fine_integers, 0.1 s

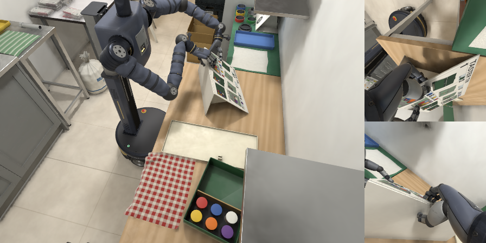R 474 124 164, 32 1 -95, 95 2 32, 44, tips 18 23 124, 21 80 125, 3 84 125, -13 86 122, -28 82 109. L 541 263 101, 45 -88 -17, 60 15 79, 0, tips 15 -39 124, 21 -51 126, 4 -52 125, -12 -52 122, -28 -51 109. Base. Camera 559 -943 1002, -13 58 -81, 97 23 0
47441,12387,16368,20214,20717,3517,4410,1753,2321,12370,2087,8040,12504,334,8424,12496,-1350,8636,12177,-2781,8164,10896,54118,26346,10139,14780,9253,-1251,0,1528,-3900,12403,2071,-5138,12588,424,-5205,12469,-1223,-5169,12197,-2847,-5110,10937,0,0,0

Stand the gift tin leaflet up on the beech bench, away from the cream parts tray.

47053,12731,16146,20246,20826,3409,2803,1653,2621,12370,2089,7789,12494,410,7939,12490,-1261,8573,12182,-2781,8064,10896,55112,25947,10119,15186,8611,-1892,0,1751,-5974,11519,2024,-3928,12089,482,-4744,12274,-1169,-4811,12039,-2796,-4990,10938,-2,0,-1
